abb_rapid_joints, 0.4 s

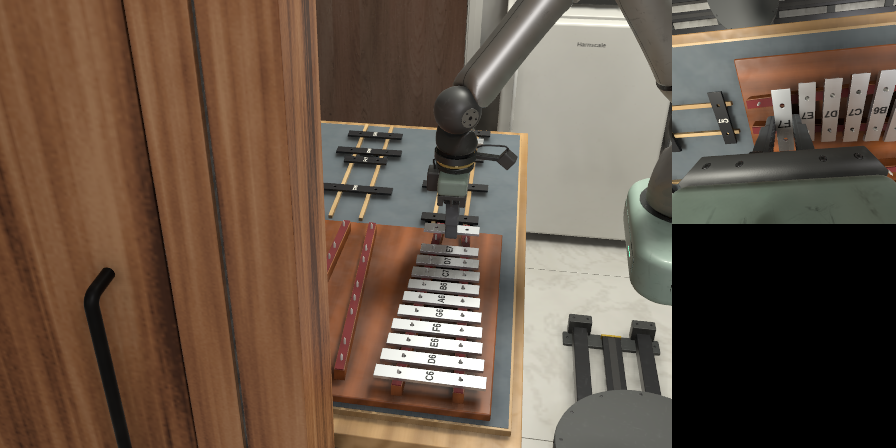R joints -8 27 24 111 -15 46 38, 457 215 938, 0 -1 -100, -3 100 -1, 24. Torso joints 514. Base. Camera 351 1443 1714, 21 -82 -53, -97 -23 -3
MoveAbsJ [-8.2,26.6,23.6,111.1,-14.8,45.7,38.2], vmax, fine, tool0;
g_MoveTo 23.6;
Set_torso [513.8];
Set_base [0.0,0.0,0.0];

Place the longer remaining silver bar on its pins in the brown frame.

MoveAbsJ [-8.3,26.9,23.3,111.5,-15.0,44.6,38.4], vmax, fine, tool0;
g_MoveTo 20.6;
Set_base [0.0,0.1,0.0];
